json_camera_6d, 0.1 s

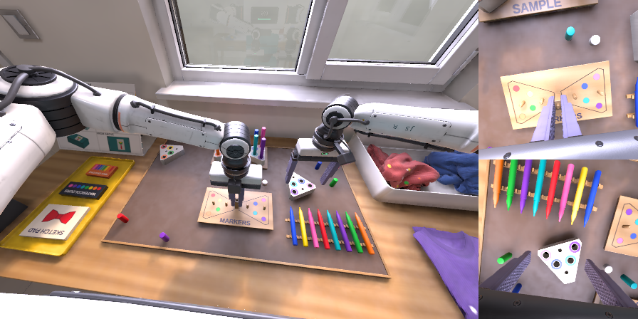R 230 70 554, 0 68 73, -100 -3 3, 111. L -8 137 517, 0 68 73, 99 8 -7, 12. Base. Camera 527, 0 -68 -73
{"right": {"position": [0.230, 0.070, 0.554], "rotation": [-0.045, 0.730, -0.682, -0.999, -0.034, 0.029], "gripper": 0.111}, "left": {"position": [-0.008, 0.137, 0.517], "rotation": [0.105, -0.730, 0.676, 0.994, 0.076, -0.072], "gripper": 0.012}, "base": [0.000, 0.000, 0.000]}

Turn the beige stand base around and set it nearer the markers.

{"right": {"position": [0.230, 0.070, 0.553], "rotation": [-0.046, 0.731, -0.681, -0.999, -0.035, 0.029], "gripper": 0.111}, "left": {"position": [-0.008, 0.137, 0.515], "rotation": [0.105, -0.730, 0.675, 0.994, 0.076, -0.072], "gripper": 0.052}, "base": [0.000, 0.000, 0.000]}
